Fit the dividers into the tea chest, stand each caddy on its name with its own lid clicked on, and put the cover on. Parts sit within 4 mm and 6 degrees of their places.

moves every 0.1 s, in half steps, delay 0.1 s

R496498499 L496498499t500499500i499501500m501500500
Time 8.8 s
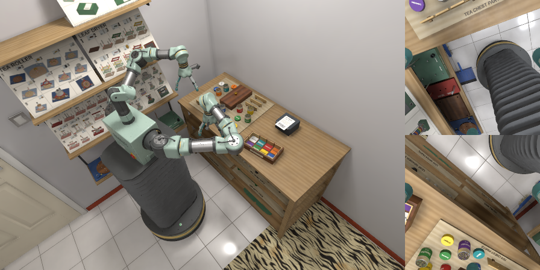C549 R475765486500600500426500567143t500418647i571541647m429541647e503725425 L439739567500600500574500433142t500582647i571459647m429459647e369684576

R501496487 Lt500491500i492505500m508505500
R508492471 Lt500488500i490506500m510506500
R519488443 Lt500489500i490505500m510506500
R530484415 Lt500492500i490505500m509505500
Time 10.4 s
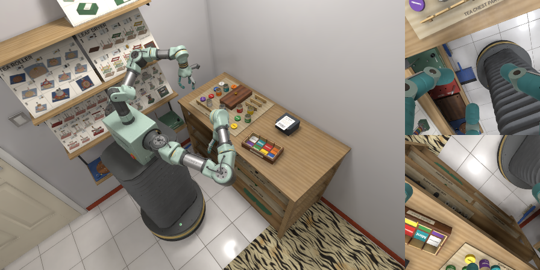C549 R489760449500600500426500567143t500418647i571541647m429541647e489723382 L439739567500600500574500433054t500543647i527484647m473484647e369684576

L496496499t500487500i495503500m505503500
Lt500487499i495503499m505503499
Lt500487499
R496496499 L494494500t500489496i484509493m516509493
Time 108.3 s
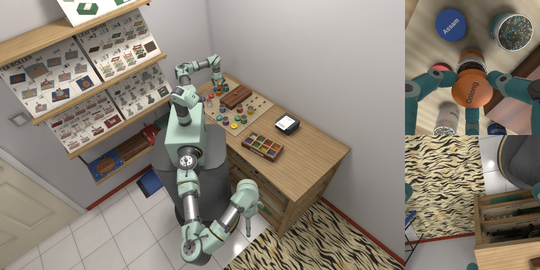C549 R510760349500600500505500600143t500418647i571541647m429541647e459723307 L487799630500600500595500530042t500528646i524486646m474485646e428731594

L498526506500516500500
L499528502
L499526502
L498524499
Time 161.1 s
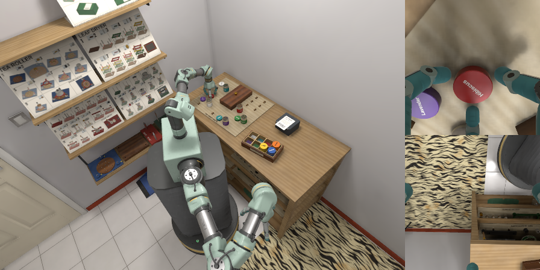C549 R525760345500600500484500599143t500418647i571541647m429541647e483723292 L470818628501600500588500547058t500537647i532482647m468482646e430730577

L496500499
hold
hold
Lt500496500i497502500m503502500
Lt500495500i496502500m504502500
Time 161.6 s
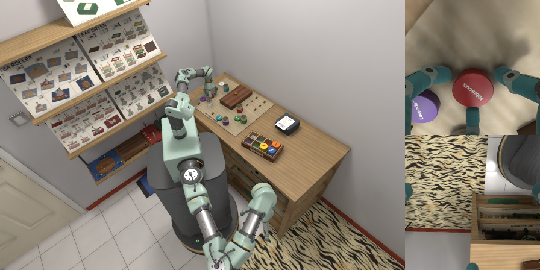C549 R525760345500600500484500599143t500418647i571541647m429541647e483723292 L470819628501600500588499547058t500537647i532482646m468482646e430730577

Lt500495500m504502500
Lt500495500i496502500m504502500
Lt500495500i496502500m504502500
Lt500495500i496502500m504502500
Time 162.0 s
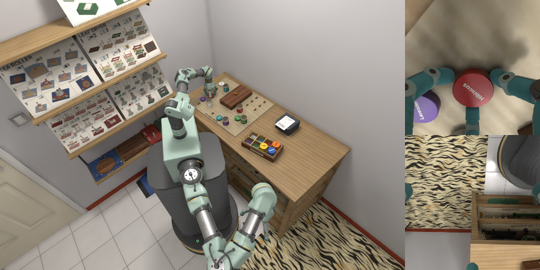C549 R525760345500600500484500599143t500418647i571541647m429541647e483723292 L470819628501600500588500547048t500531647i528484646m472484647e430730577

Lt500501500i496502500m499500500
Lt500495498i495503498m506504498
Lt500483494i482510492m519512492
Lt500473488i471516484m531518483
L499494497t500471486i468518481m534520479
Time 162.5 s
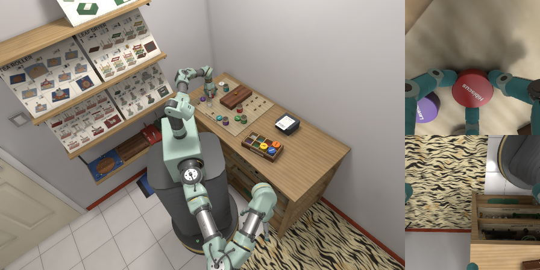C549 R525760345500600500484500599143t500418647i571541647m429541647e483723292 L470819628501600500588500547043t500528646i525486646m473484646e430730577

L501476496
L506454491m534521479
L525434476t500473487
L546426456
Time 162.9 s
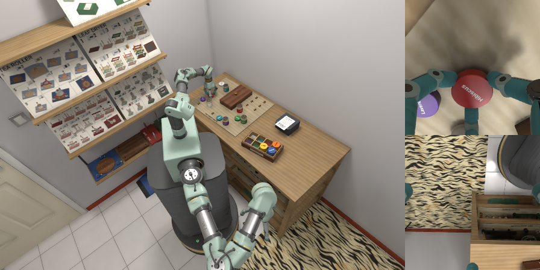C549 R525760345500600500484500599143t500418647i571541647m429541647e483723292 L471814627501600500588499547042t500527646i524486645m474483646e428729577

L567434434
L582446421
L592460410
L596472405501502503500
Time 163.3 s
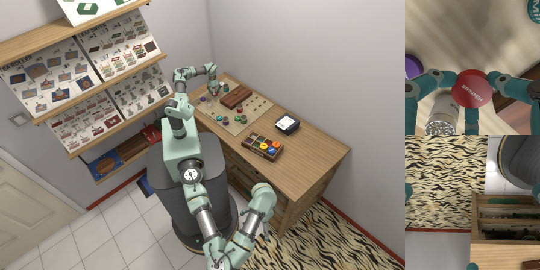C549 R525760345500600500484500599143t500418647i571541647m429541647e483723292 L481806618501600500588499547042t500527646i524486645m474483646e426728577

L600478402
L601480400
L601480400m533522479
L601480400
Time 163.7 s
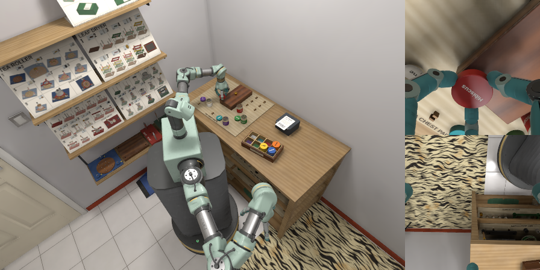C549 R525760345500600500484500599143t500418647i571541647m429541647e483723292 L496803604500600500589500547042t500527646i524486645m474483646e431728578

L601482400
L601482400
L597482403e587502494
L590482411e584498491
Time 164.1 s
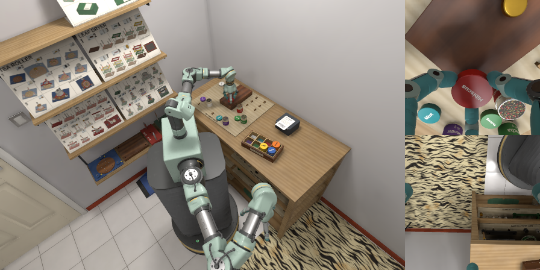C549 R525760345500600500484500599143t500418647i571541647m429541647e483723292 L512801589499600500589500547042t500527646i524486645m474484646e442729578

L575486427
L556488443
L534492464
hold
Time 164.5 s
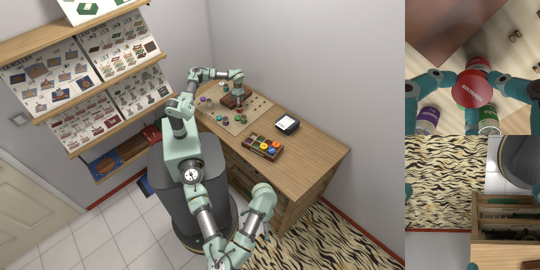C549 R525760344500600500484500599143t500418647i571541647m429541647e483723292 L523799578499600500589500547042t500527646i524486645m474484646e453729576

hold
hold
hold
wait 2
L499498497
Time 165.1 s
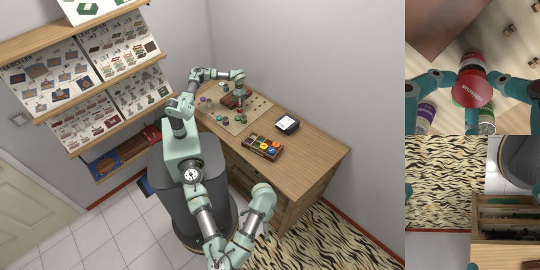C549 R525760344500600500484500599143t500418647i571541647m429541647e483723292 L525799576500600500589500547042t500527646i524486645m474484646e455729576

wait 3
L498508499
L497520501498500499500
L497528501
L497530501
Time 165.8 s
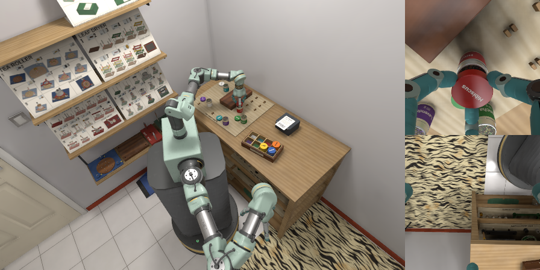C549 R525760344500600500484500599143t500418647i571541647m429541647e483723292 L525801576500600500589500546042t500527646i524486645m474484646e455729576

L498526499
L498522499
L498514499501498498500
hold
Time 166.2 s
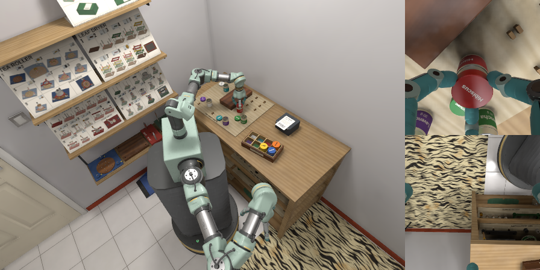C549 R525760344500600500484500599143t500418647i571541647m429541647e483723292 L525805576500600499589500546042t500527646i524486645m474484646e456731576

hold
Li470519481m533523479
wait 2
L498506499t500463478i459525468m543528465
L498516499t500461476i457526464m545529461
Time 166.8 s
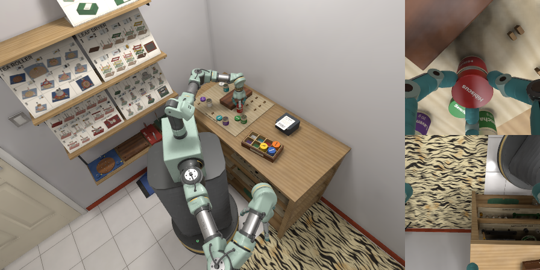C549 R525760344500600500484500599143t500418647i571541647m429541647e483723292 L525806576500600500588500547042t500527646i524486645m473484646e455731576

L498524499t500461475i457526463m546529460
L498528499
L498530499
L497534501
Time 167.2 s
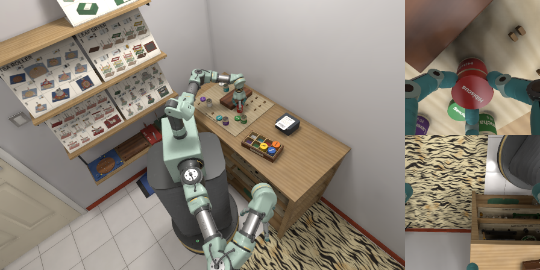C549 R524760344500600500484500599143t500418647i571541647m429541647e483723292 L525807576501600500588499547041t500527646i523486645m474484645e456732576

L497534501i457526463m546527462
L497530501
L496518500
L496502500
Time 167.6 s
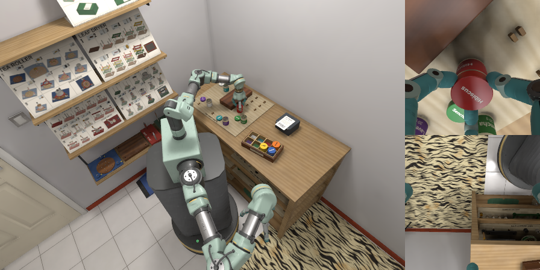C549 R524760344500600500484500599143t500418647i571541647m429541647e483723293 L525808576502600500588499548041t500526645i524485645m474483645e456733575

L496486500
L496470500
L496456500
L496448499
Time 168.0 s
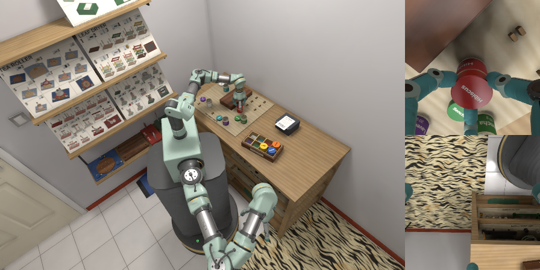C549 R525760345500600500484500599143t500418647i571541647m429541647e483723292 L525807576500600500588500547041t500526645i524486645m475483645e456732575

L496458499
hold
hold
hold
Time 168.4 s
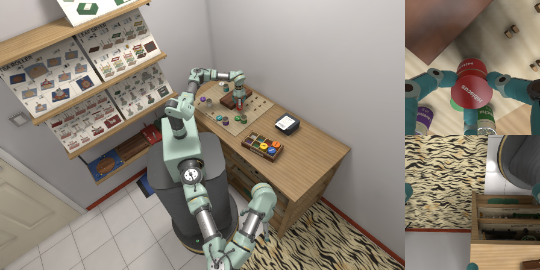C549 R524760344500600500484500599143t500418647i571541647m429541647e483723292 L525801576501600500588500547041t500526645i524486645m475483645e455730576

hold
hold
L503470488t500464478i458524466m543528466
L508446475t500467481i461522470m540526470
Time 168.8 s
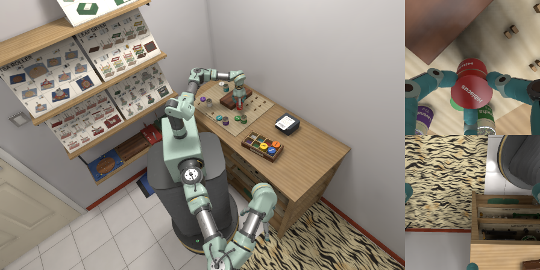C549 R525760345500600500484500599143t500418647i571541647m429541647e483723292 L525801577500600500588500547041t500526645i524486645m475483645e455730576

L519430447t500469483i463521474m538525473
L533432418t500471485i465521477m537524476
L543448392t500472486i467520478m536523477
L550464376i468519479m535522478
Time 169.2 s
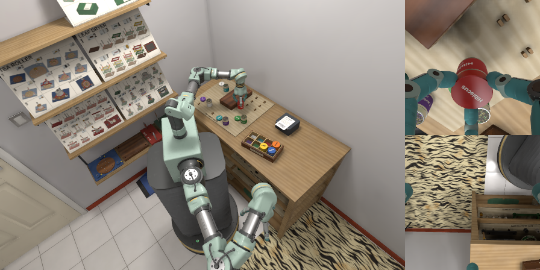C549 R525760345500600500484500599143t500418647i571541647m429541647e483723292 L527793571501600500588500547041t500527645i524485645m474483646e457728576

L554478366t500473487i468519480m534521479e583492475
L554488362i469518480
L554494360
L554496360499502502500t500474487i470518481m533520480
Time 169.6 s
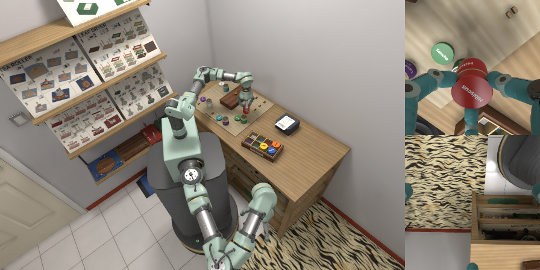C549 R525760344500600500484500599143t500418647i571541647m429541647e483723292 L536789552500600500588500547041t500527646i524486645m474483646e468727572

L554496360t500474488
L556496361i470518482m533520481
L556498361
L556498361
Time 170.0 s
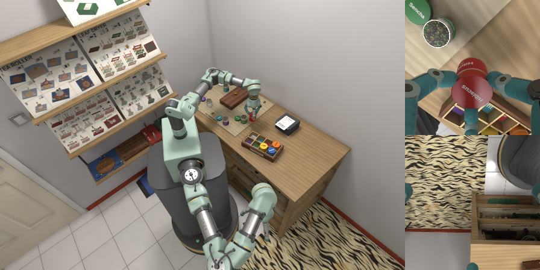C549 R525760344500600500484500599143t500418647i571541647m429541647e483723292 L544789530500600500589500546041t500527646i524486645m474483646e483727565

L554498360
L554498362
L552498366
L551500374
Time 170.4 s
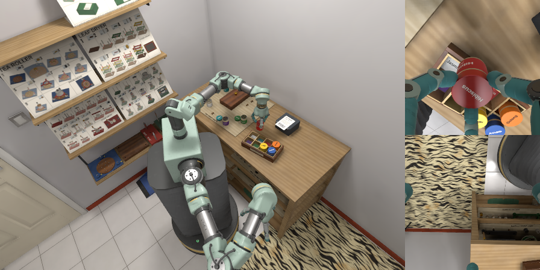C549 R525760344500600500484500599143t500418647i571541647m429541647e483723292 L553789509499600500589501546041t500527646i524486645m474483646e499728554

L544502391
L533504412
L521502444
L510500470
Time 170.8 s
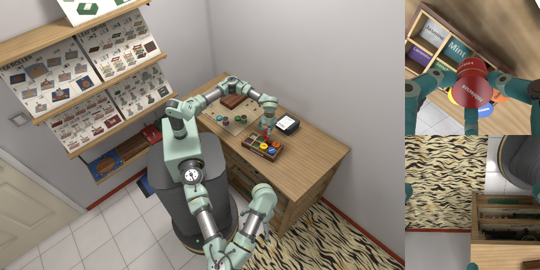C549 R525760344500600500484500599143t500418647i571541647m429541647e483723292 L561789490499600500589501546041t500527646i524486645m474483646e512729539

hold
L499498497501500498500
hold
hold
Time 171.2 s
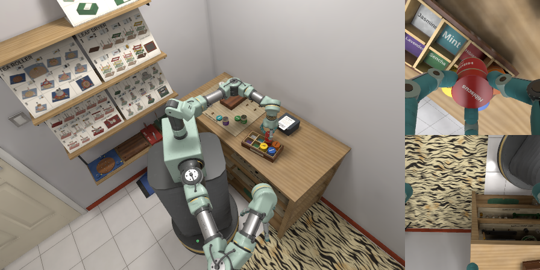C549 R525760344500600500484500599143t500418647i571541647m429541647e483723292 L562790488500600500589500546041t500527646i524486645m474483646e512729538

L499516504498500499500
L500532506496500499500
L499548508
L497554507
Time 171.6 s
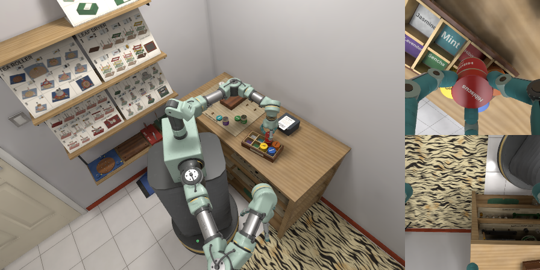C549 R525760344500600500484500599143t500418647i571541647m429541647e483723292 L562791488500600500589500546041t500527646i524486645m474483646e512731538

L497558503
L497558501
L497554501501500498500
L497546501
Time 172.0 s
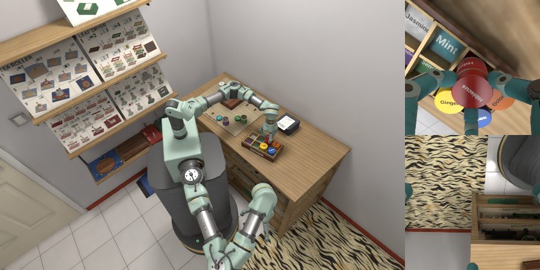C549 R525760344500600500484500599143t500418647i571541647m429541647e483723292 L562800488500600499589500546041t500527646i524486645m474483646e512736538

L497532501
hold
hold
hold
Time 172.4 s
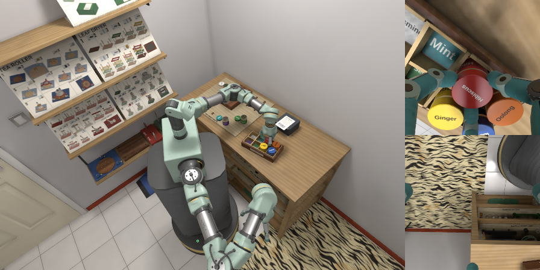C549 R525760344500600500484500599143t500418647i571541647m429541647e483723292 L562806488501600499589500547041t500527646i524486645m474483646e511740538

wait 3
L497498503
hold
L496498505
hold
hold
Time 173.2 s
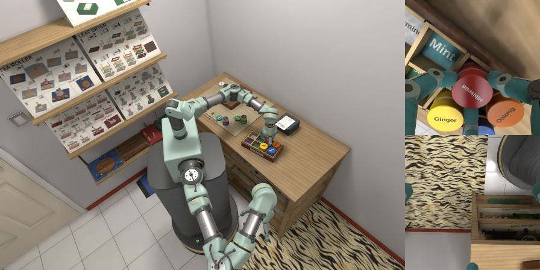C549 R525760344500600500484500599143t500418647i571541647m429541647e483723292 L562807488501600499589500547041t500527646i524486645m474483646e511740538

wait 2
Lt500486495i484509493m518511493
Lt500499500i499500500m501500500
Lt500501500i501499500m499499500
Lt500503500i502499500m498499500
L497500501t500503500i502499500m498499500
Lt500506500i505498500m496498500
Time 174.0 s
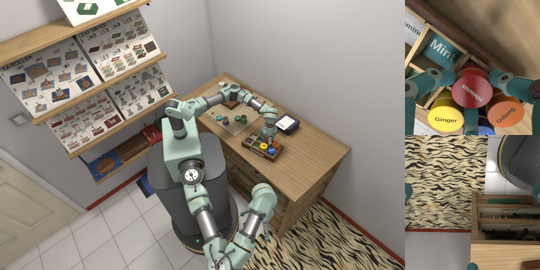C549 R525760344500600500484500599143t500418647i571541647m429541647e483723292 L562807489501600499589500547047t500530646i526484646m472482646e511740538

Li505497500m495499500
Lt500504500m497500500
Lt500502500m499501500
Li501500501
L497484501
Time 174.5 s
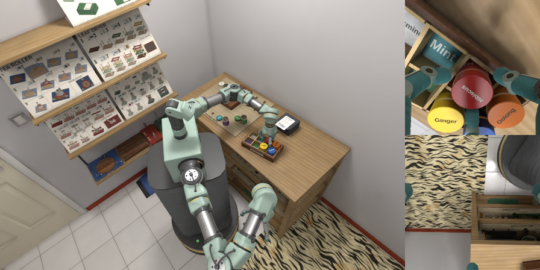C549 R525760344500600500484500599143t500418647i571541647m429541647e483723292 L562807489501600499588500547058t500536646i532482646m467481646e511740538

L499460502
L496430505
L490404513
L475404535
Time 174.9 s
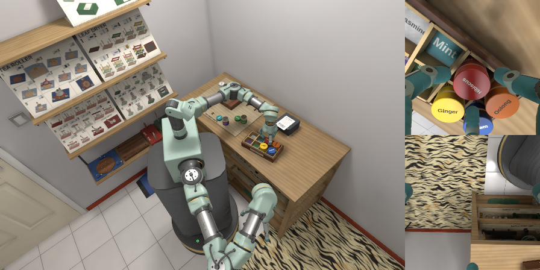C549 R525760344500600500484500599143t500418647i571541647m429541647e483723292 L562801489501600499588499547058t500537646i532482647m468481646e511738538

L453428569
L433458602
L420482623
L415492632
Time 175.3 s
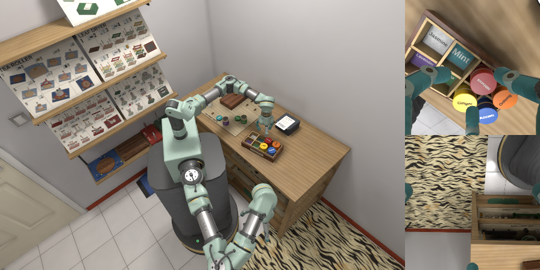C549 R525760344500600500484500599143t500418647i571541647m429541647e483723292 L556791499501600499588499547058t500537646i532482647m468481646e506730546

L411498635
L411498635
L412498633501500503500
L412498633
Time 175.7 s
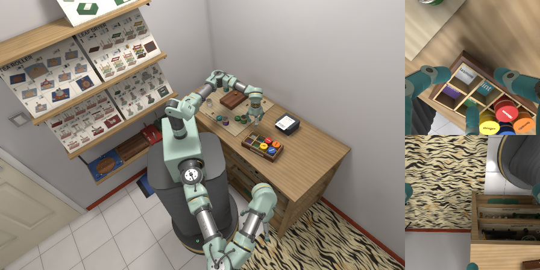C549 R525760344500600500484500599143t500418647i571541647m429541647e483723292 L543790519501600499589499546058t500537646i532482647m468481646e489729561

L412498633
L412498633
L412498633502500501500
L418508624
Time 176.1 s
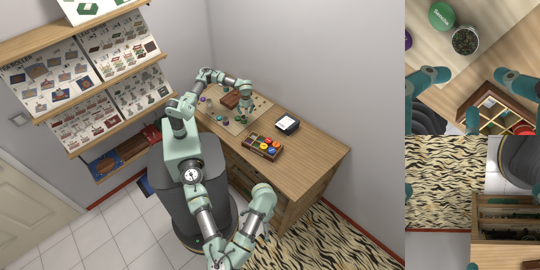C549 R525760344500600500484500599143t500418647i571541647m429541647e483723292 L530790539500600499588500547058t500537646i532482647m468481646e470728572

L429524607
L447540578
L468552547
L485548522
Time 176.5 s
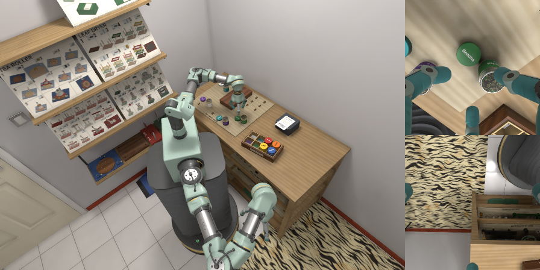C549 R524760344500600500484500599143t500418647i571541647m429541647e483723292 L520794555500600500588500547058t500537646i532482647m468481646e454728576

hold
hold
hold
L498500499
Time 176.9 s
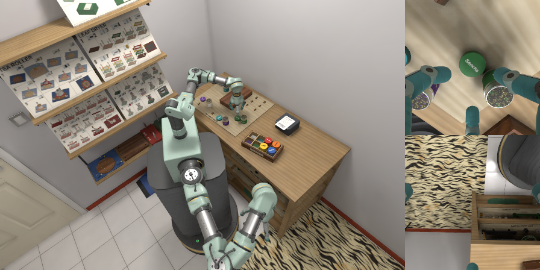C549 R525760344500600500484500599143t500418647i571541647m429541647e483723292 L519799557500600500588500547058t500537646i532482647m468481646e452730576

hold
hold
L498498499
hold
hold
L499496497
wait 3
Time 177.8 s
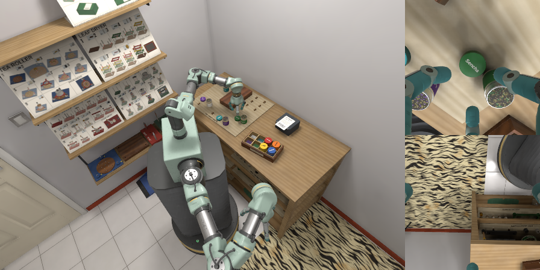C549 R525760344500600500484500599143t500418647i571541647m429541647e483723292 L519800556500600500588500547058t500537646i532482647m468481646e452730576

L498498499
hold
L497500501
L497514501
L496532500
L496554499
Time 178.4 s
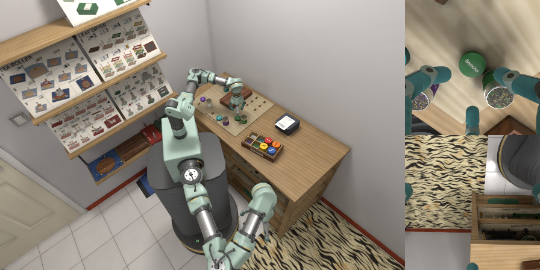C549 R525760344500600500484500599143t500418647i571541647m429541647e483723292 L519801556500600500589500547058t500537646i532482647m468481646e452730576

L496570499
L498574499
L497568501
L497558501
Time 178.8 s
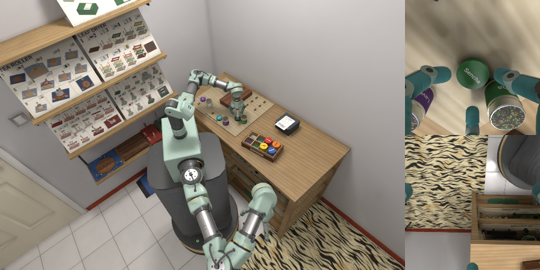C549 R525760344500600500484500599143t500418647i571541647m429541647e483723292 L519811556500600500588500547058t500537646i532482647m468481646e453733576

L497548501
L498532499
hold
hold
